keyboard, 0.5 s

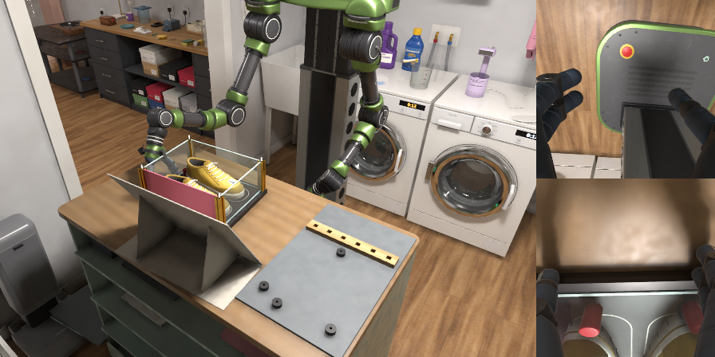R -400 866 1295, 12 99 -6, 45 0 89, 126, tips 0 -76 146, 12 74 147, -12 73 147. L 208 1162 1448, 1 100 0, -80 0 60, 83, tips 0 51 145, 12 -49 147, -12 -50 146. Base. Camera 1748, 0 55 83, 100 0 0

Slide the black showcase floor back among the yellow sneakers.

R> thumb 0 1 0 middle 0 1 0 B -3 16 -0.3
